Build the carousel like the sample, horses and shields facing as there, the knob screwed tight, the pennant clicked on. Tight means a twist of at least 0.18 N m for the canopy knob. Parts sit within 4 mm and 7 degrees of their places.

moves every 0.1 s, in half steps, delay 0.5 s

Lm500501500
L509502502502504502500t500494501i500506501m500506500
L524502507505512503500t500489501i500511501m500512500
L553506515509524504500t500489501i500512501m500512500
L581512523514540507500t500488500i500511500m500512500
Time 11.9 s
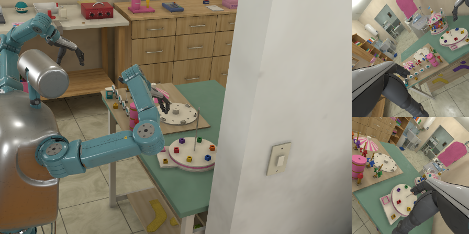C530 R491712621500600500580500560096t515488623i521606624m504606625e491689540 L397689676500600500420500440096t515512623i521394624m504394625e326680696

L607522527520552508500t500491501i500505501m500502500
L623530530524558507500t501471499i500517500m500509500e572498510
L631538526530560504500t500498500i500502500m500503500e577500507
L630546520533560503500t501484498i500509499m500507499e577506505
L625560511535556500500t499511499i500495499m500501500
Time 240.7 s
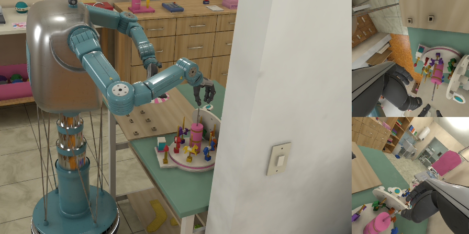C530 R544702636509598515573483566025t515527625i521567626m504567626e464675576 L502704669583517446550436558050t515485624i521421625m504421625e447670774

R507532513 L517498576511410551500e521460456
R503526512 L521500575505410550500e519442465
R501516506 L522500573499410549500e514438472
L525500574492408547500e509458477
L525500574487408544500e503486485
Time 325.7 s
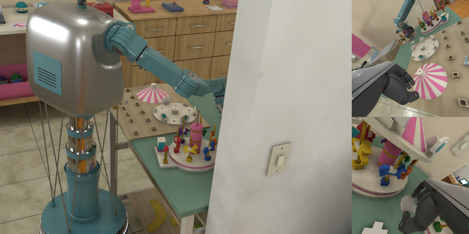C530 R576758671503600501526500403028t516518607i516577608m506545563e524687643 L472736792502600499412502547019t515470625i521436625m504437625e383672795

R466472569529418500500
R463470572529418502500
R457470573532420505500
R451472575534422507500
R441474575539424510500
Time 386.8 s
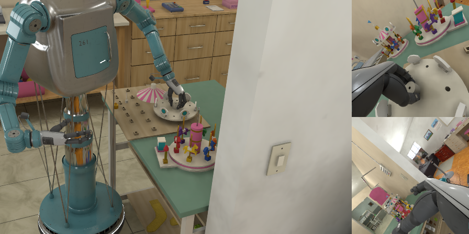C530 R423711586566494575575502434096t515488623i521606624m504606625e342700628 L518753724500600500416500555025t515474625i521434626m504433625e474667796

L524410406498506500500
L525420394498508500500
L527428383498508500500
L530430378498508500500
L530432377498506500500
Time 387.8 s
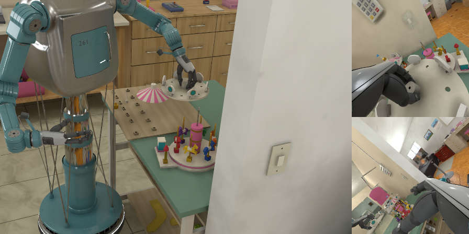C530 R423711586566494575575502434096t515488623i521606624m504606625e342700628 L526709688499600498423500563025t515474625i521434626m504433625e493671776

L527464391498506498500
L522498407498506498500
L515540437t505466487
L509566467
L506566488498500500500
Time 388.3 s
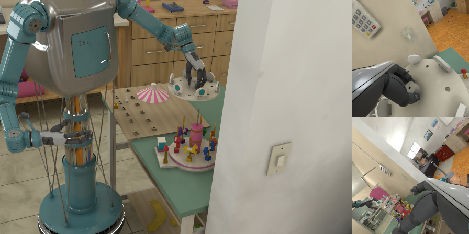C530 R423712586566494575575502434096t515488623i521606624m504606625e342700628 L533693657499600498426501568025t515474625i521434626m504433625e504673741

L503546497
L500522502
hold
L500500502
hold
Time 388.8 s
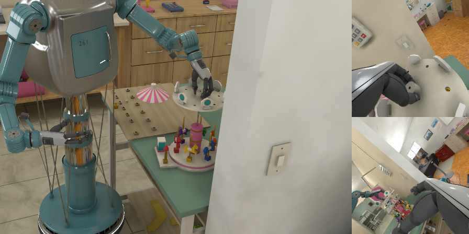C530 R423712586566494575575502434096t515488623i521606624m504606625e342700628 L538698636499600497429501571025t515474625i521434626m504433625e503672722

hold
hold
hold
hold
L500500500502498500500
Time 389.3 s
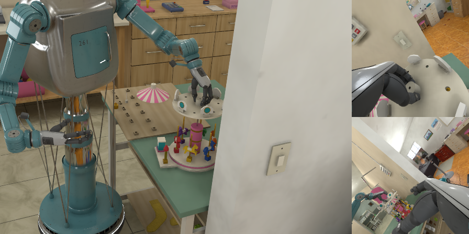C530 R423711586566494575575502434096t515488623i521606624m504606625e342700628 L538702636499600497429502571025t516474625i521434626m504433625e502673723

L500504500
L498508500
L498510500
L500508500
L500508500
L500508500
L500508500
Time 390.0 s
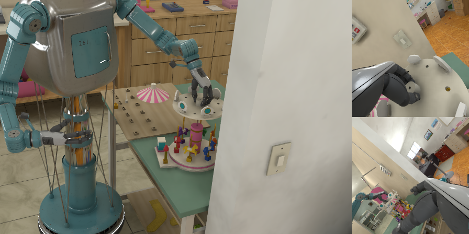C530 R423712586566494575575502434096t515488623i521606624m504606625e342700628 L539703636499600497429501570025t516474625i521434626m504433625e502673722

L500508500
hold
hold
hold
L500512500
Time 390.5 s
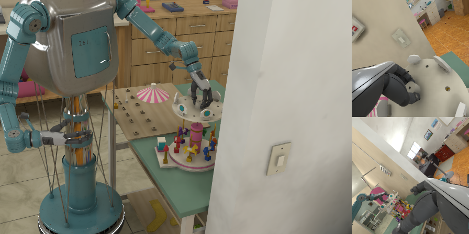C530 R423712586566494575575502434096t515488623i521606624m504606625e342700628 L538706636499600497429501570025t516474625i521434626m504433625e501674723

L500530500
L500556500
L500568500
L500562502500498502500
L500544500
L500522500e498502502
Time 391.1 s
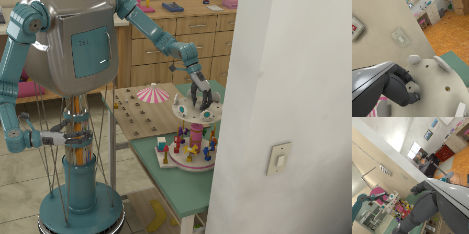C530 R423712586566494575575502434096t515488623i521606624m504606625e342700628 L538709636499600497429501570025t516474625i521434626m504433625e500676723

hold
hold
hold
hold
L500498500500502500500
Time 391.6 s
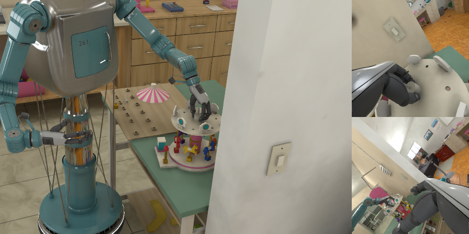C530 R423712586566494575575502434096t515488623i521606624m504606625e342700628 L539723636498600498428500569025t516474625i521434626m504433625e497679723

L500500500
L500502500
L500506500
L500508500
L500508500
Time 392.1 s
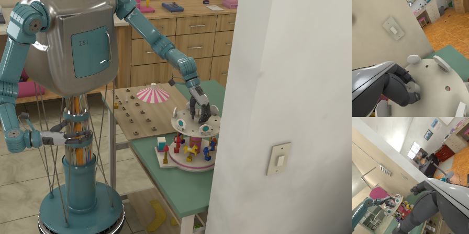C530 R423712586566494575575502434096t515488623i521606624m504606625e342700628 L539723636498600498428500570025t516474625i521434626m504433625e497679723

L500506500
hold
L500504500500498500500
L500506500
L500506502
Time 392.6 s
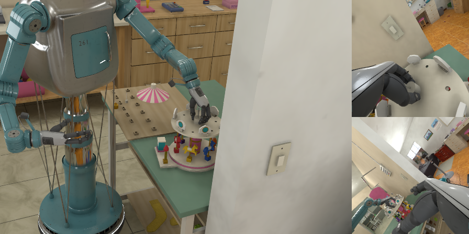C530 R423712586566494575575502434096t515488623i521606624m504606625e342700628 L539725636498600498429500570025t516474625i521434626m504433625e497680723

hold
hold
hold
L500502500t502482495i499512496m500505498
Lt499500500i500501500m500501500
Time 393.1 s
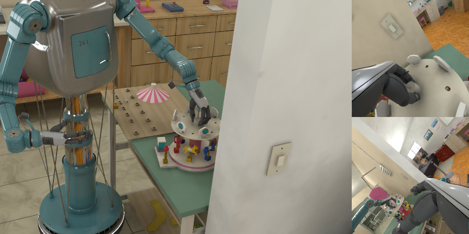C530 R423711586566494575575502434096t515488623i521606624m504606625e342700628 L539726636498600497428500569025t516474625i521434626m504433625e496680723

Lt500501500i500499500m500499500
Lt500501500i500498500m500498500
Lt500501500i500498500m500497500
Lt500502500i500497500m500497500
Lt500507499i500492499m500492500
Lt500509499i500490499m500490500
Lt500507500m500493500
Lt499503500i500496500
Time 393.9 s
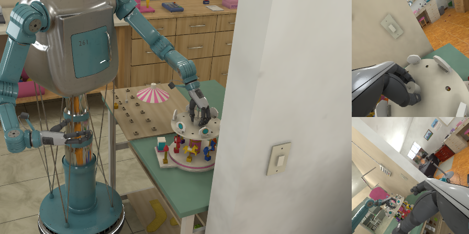C530 R423712586566494575575502434096t515488623i521606624m504606625e342700628 L539726636498600498428500569031t516477625i521432626m504431625e496680723

hold
hold
L500492500
L500478500
L500452500
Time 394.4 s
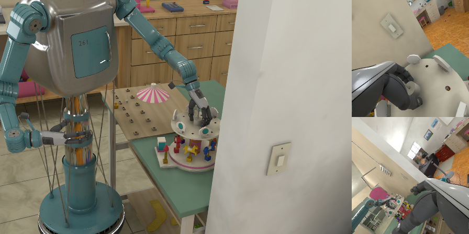C530 R423711586566494575575502434096t515488623i521606624m504606625e342700628 L539726636498600498428500569049t516485624i521422625m504422625e496680723

L500422500
L500398502
L500382502
L495378507500504500500
L493378516500506500500e531452503
L489384531500510500500
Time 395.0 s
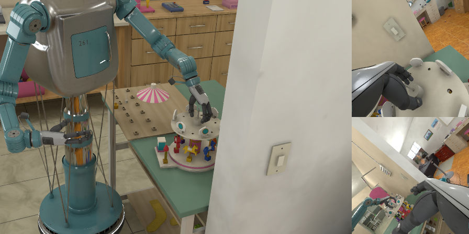C530 R423711586566494575575502434096t515488623i521606624m504606625e342700628 L538717636498600497428500569049t515485624i521421625m504422625e498678723

L482390549500514500500
L473412574502522502500
L464440596502530502500
L458476614502534500500
L454508625500538500500
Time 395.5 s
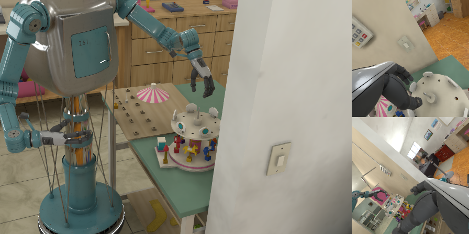C530 R423711586566494575575502434096t515488623i521606624m504606625e342700628 L537686640499600497431501572049t515485624i521421625m504422625e506667724

L453532627500538502500
L454548623502538502500
L456554614502536502500
L461554601502532502500
L465550592500528502500e447444621
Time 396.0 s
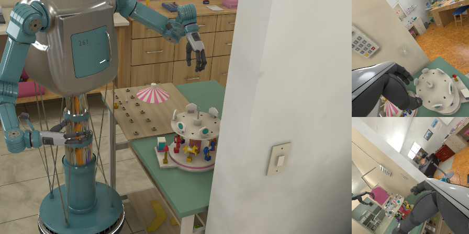C530 R423712586566494575575502434096t515488623i521606624m504606625e342700628 L528674665499600498452502588049t515485624i521421625m504422625e508665747

L469544581500524500500e449438602
L471536572500522500500e446474570
L474534565502520500500e437530541
L472540574502522502500e419574522
L466550596502528502500e399578525
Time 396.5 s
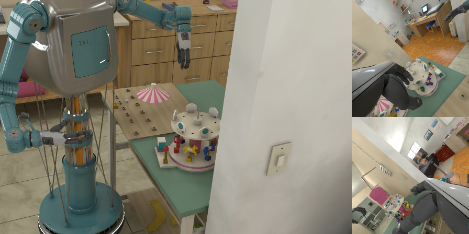C530 R423712586566494575575502434096t515488623i521606624m504606625e342700628 L517686693499600499480501598049t515485624i521421625m504422625e495660783

L460560614502534500500
L455564621502536500500
L455564619502536500500
L455564619502536502500
L455562619502536502500
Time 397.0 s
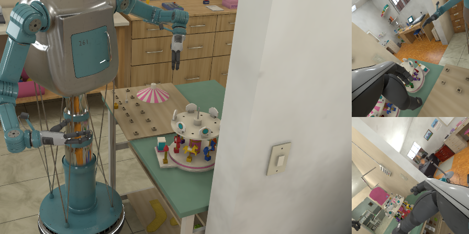C530 R423712586566494575575502434096t515488623i521606624m504606625e342700628 L510696713499600499501501600049t515485624i521421625m504422625e476667795

L453562621502536500500
L454564617502534500500
L457564610502532500500
L462566597502530502500
L470572576502524502500
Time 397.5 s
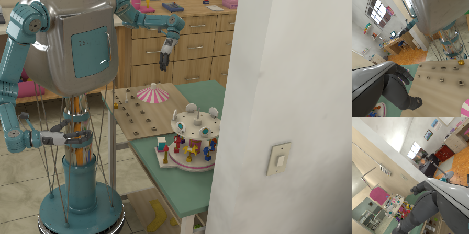C530 R423711586566494575575502434096t515488623i521606624m504606625e342700628 L499712743500600499532501595049t515485624i521421625m504422625e450671802

L477580554502518502500
L486586536502510500500
L492580520502506500500
L496562509
L498538502
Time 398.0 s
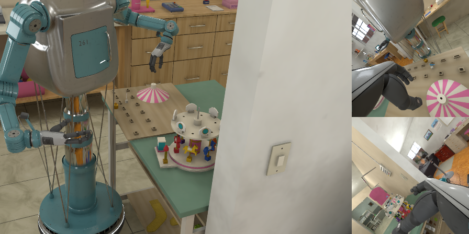C530 R423711586566494575575502434096t515488623i521606624m504606625e342700628 L489726768500600499555501583049t515485624i521421625m504422625e440669804

L500518498
hold
hold
hold
hold
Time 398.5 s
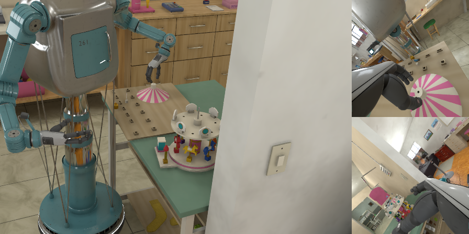C530 R423711586566494575575502434096t515488623i521606624m504606625e342700628 L487746775500600500561500579049t515485624i521421625m504422625e440673801

L500514502t500498500i500501500
L500526502t501492500i500504500m500502500
L502532500t500498500i500502500
L502530500t500493499i500504499m500503499
L500520500t500502500i500499500m500501500
Li500499500
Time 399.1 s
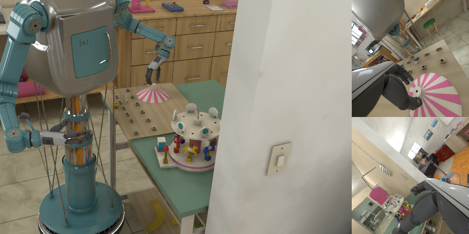C530 R423711586566494575575502434096t515488623i521606624m504606625e342700628 L487747775500600500561500579048t515485624i521422625m504422625e441673801

hold
Lt500502500
hold
Lt500495500i500504500m500505500
Lt500495500
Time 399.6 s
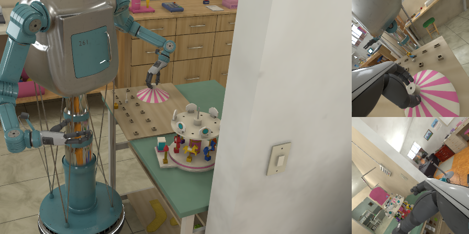C530 R423711586566494575575502434096t515488623i521606624m504606625e342700628 L487753775500600500561500579041t515480624i521425625m504424625e442676799

Li500504500m500505500
Lt500496500i500504500m500505500
Lt500496500i500504500m500505500
Li500504500m500505500
Lt500496500i500504500m500505500
Lt500496500i500504500m500505500
Lt500496500i500504500m500505500
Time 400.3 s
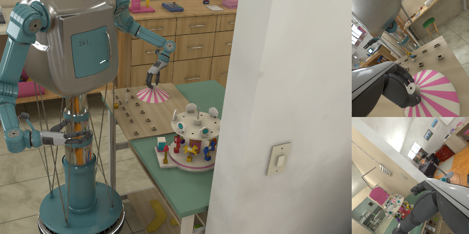C530 R423711586566494575575502434096t515488623i521606624m504606625e342700628 L487753775500600500561500579034t515477624i521428625m504430625e442676799

Lt499501500i500504500m500500499
Li500504500m500499499
Lt500493498i500502499m500503499
Lt501481495i499508497m500507498
Lt502476493i499510496m500509498
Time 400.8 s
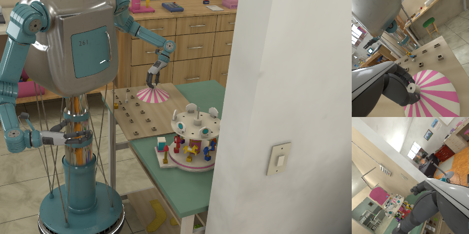C530 R423711586566494575575502434096t515488623i521606624m504606625e342700628 L487753775500600500561500579023t516473625i521435625m504436626e442676799

L500492500t502479494i499511497
L500478500m501508497
L502452498
L503422493500498502500i500511496
L508398480500496502500t502479493i500512496m501509496
L513388464500494500500t502476492i499514495m500510496
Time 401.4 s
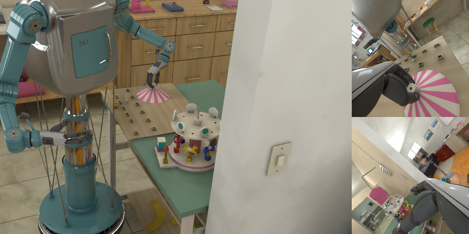C530 R423711586566494575575502434096t515488623i521606624m504606625e342700628 L487753775500600500561500579020t515472624i521436625m504437625e442676799

L521392446500490500500t502474491i499515495m500511496
L527404426498486500500t502472489i499516494m500511495
L534420406498482500500
L541434390498480500500
L547448379500478502500
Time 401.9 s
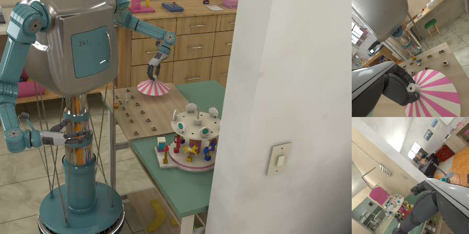C530 R423711586566494575575502434096t515488623i521606624m504606625e342700628 L488738773500600500560500580020t516471624i521437625m504437625e440670803

L548458375500476502500
L547462373498476500500
L549462372498476498500
L550462374498476498500
L548464376498476498500t502474490m502512495
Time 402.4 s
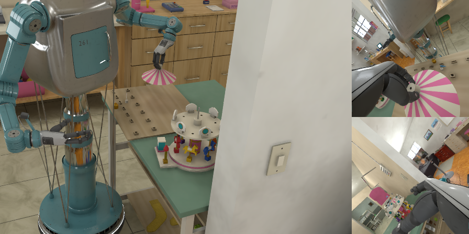C530 R423711586566494575575502434096t515488623i521606624m504606625e342700628 L495715753500600500549500587019t516470624i522437625m503437625e448669803

L545466381498476498500e601466449
L543468388498478498500e583494432
L544470394498480498500e564528412
L544468386498480500500e559544390
L546464377498478500500e558536376
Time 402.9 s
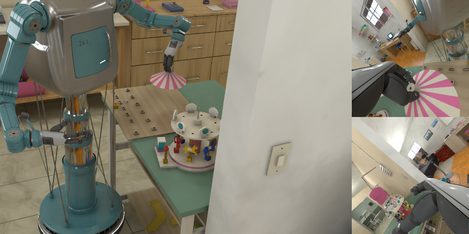C530 R423711586566494575575502434096t515488623i521606624m504606625e342700628 L507704720500600501530499595018t516470624i522437625m503437625e474668796

L549462372498476498500e553524369
L549462372498476498500
L547462373500476498500
L547462373500476498500
L548466375500476498500
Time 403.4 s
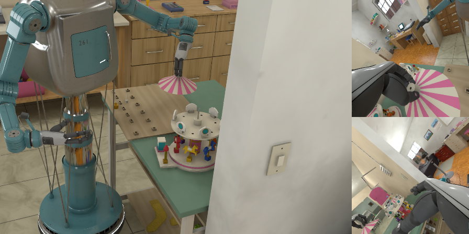C530 R423712586566494575575502434096t515488623i521606624m504606625e342700628 L519695688499600501509499600019t516470624i522437625m504437625e498670769

L545472381498478498500
L536502406498482498500
L526536433500488498500
L515550466500492498500
L506546488
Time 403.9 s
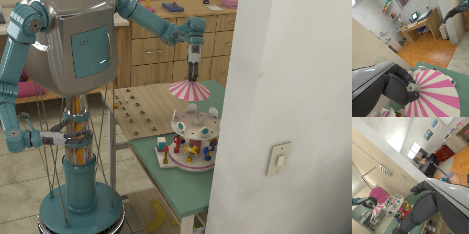C530 R423711586566494575575502434096t515488623i521606624m504606625e342700628 L532685655499600501488499599019t516470624i522437625m504437625e507668735

L502528500
L500512502
hold
hold
hold
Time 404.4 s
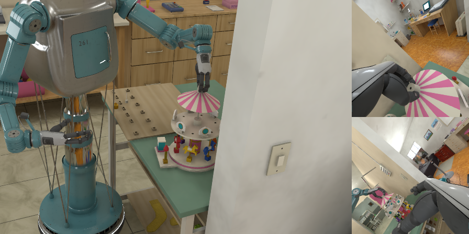C530 R423712586566494575575502434096t515488623i521606624m504606625e342700628 L538689637500600500476499597019t516470624i522437625m504437625e506666721

L498500500500494498500
L498504500499488496500
L498518500499482494500
L498530500499480494500
L498536500499488496500
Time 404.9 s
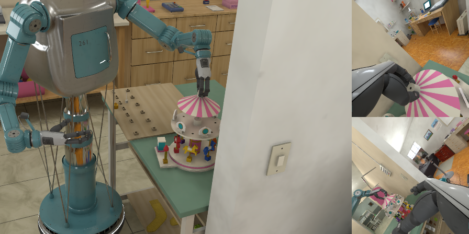C530 R423711586566494575575502434096t515488623i521606624m504606625e342700628 L538692637500600500476500597019t516470624i522437625m504437625e505667721

L500530500500496498500t502475491m501513494
L500520500
hold
hold
hold
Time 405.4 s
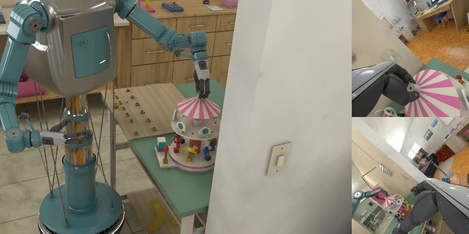C530 R423712586566494575575502434096t515488623i521606624m504606625e342700628 L538696637504600499464502593019t516470624i522437625m504437625e503671723

hold
L500500500500498500500
L500504500
L498508498
L498510500
L500512500
L500512500
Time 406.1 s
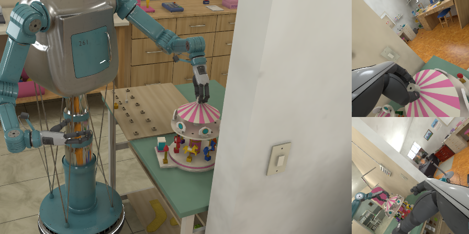C530 R423711586566494575575502434096t515488623i521606624m504606625e342700628 L538700637504600499464502593019t516470624i522437625m504437625e503672724

L500512500
L500510500
L500510500
L500510500
L500512500
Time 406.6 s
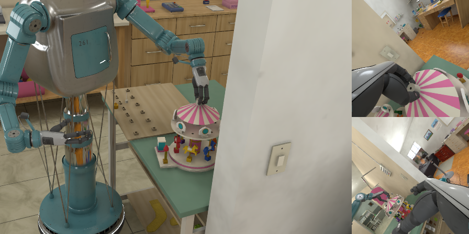C530 R423711586566494575575502434096t515488623i521606624m504606625e342700628 L538702637504600499463502593019t516470624i522437625m504437625e502674724

L500512500
L500512500
L500512500
L500512500
L500512500
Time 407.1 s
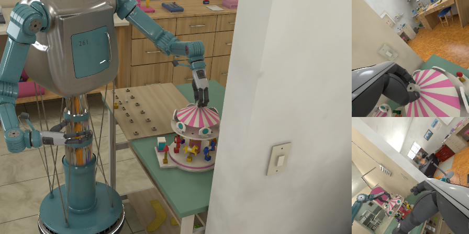C530 R423711586566494575575502434096t515488623i521606624m504606625e342700628 L538705637504600499463502593019t516470624i522437625m504437625e501675724

L500510500
L500510500
L500510500
L500512500
L500512500
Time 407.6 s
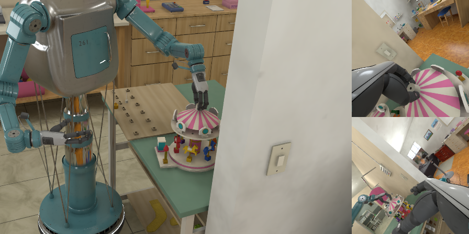C530 R423711586566494575575502434096t515488623i521606624m504606625e342700628 L538708637504600499463502593019t516470624i522437625m504437625e500676724

L500512500
L500512500m501514494
L500512500
L500512500
L500508500
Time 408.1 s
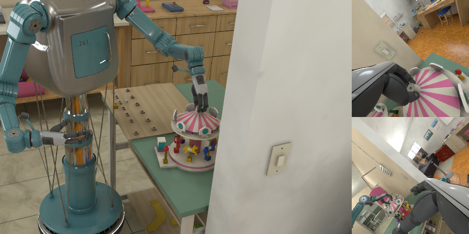C530 R423711586566494575575502434096t515488623i521606624m504606625e342700628 L538711637504600499463502593019t516470624i522437625m504437625e500676724

hold
hold
L500500500
hold
hold
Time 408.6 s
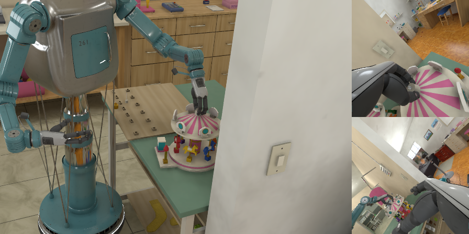C530 R423711586566494575575502434096t515488623i521606624m504606625e342700628 L538714637504600499463502593019t516471624i522437625m504437625e499677724

hold
Lt502478493i498513496m501512495
Lt501491498i499505499m500505498
Lt500501500i500499500m500499500
hold
Lt500501500i500498500m500498500
Lt500502500i500498500m500498500
Lt500505500i500496500m500495500
Lt499511500i500489500m500489500
Lt499508500i500491500m500491500
Li499494500
Lt500501500
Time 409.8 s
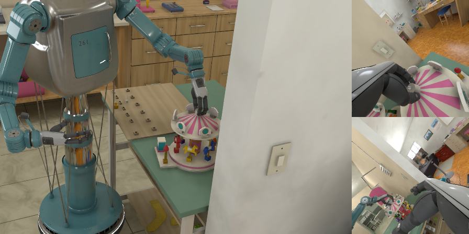C530 R423711586566494575575502434096t515488623i521606624m504606625e342700628 L538714637504600499463502593024t516473624i522435625m504435625e499677724

hold
hold
L500490500
L498478500
L489456513500504500500
L474444528500510502500
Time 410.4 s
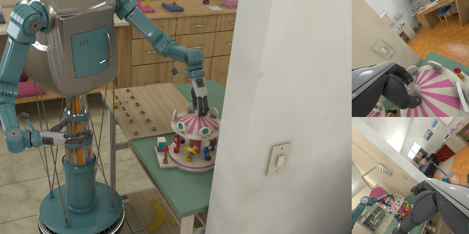C530 R423711586566494575575502434096t515488623i521606624m504606625e342700628 L538714637504600499463502593043t515482624i521425625m504424625e499677724

L446468553500520502500
L423512577500530502500
L410542590500536502500
L406550593500536502500
L404550591500536502500
L404550591503536503500
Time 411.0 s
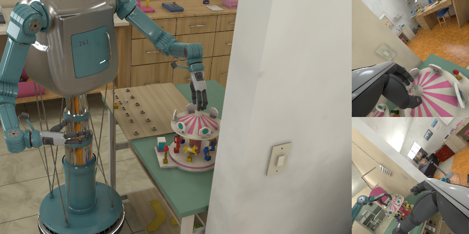C530 R423712586566494575575502434096t515488623i521606624m504606625e342700628 L536706639504600499466502594043t515482624i521425625m504424625e501676727

L404550593503538503500
L406550593502538502500
L406550593500536502500
L406550591501536504500
L406550591503536503500
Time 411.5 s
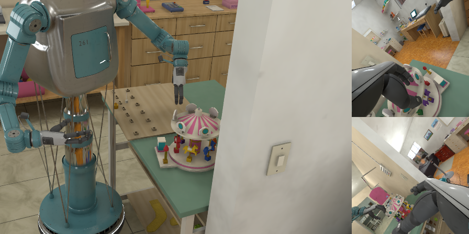C530 R423711586566494575575502434096t515488623i521606624m504606625e342700628 L511715663503600498497502600043t515482624i521425625m504424625e494681759

L406550591502536502500
L406548593500536502500
L406548593500536502500
L408548590502536502500
L408550590502536502500
